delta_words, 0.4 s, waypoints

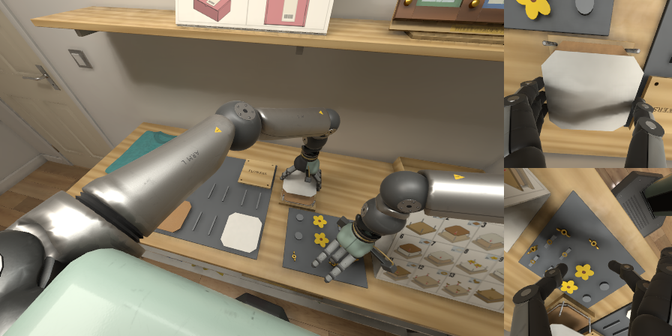R 275 588 179, 1 100 1, -81 1 -59, 62, tips 0 -41 145, 23 102 130, 0 39 146, -23 103 129. L 204 613 463, 1 100 1, -97 1 24, 126, tips 0 78 143, 23 -70 146, 0 -70 146, -23 -70 146. Base. Head 19 49. Camera 689, 0 75 66, 100 0 0

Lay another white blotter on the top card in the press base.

R tipaway 0 open 1t500500500i500500500m500500500r500500500 L down 11 near 13 tipleft 1 close 10t500494502i500503501m500502501r500503501 B500500500
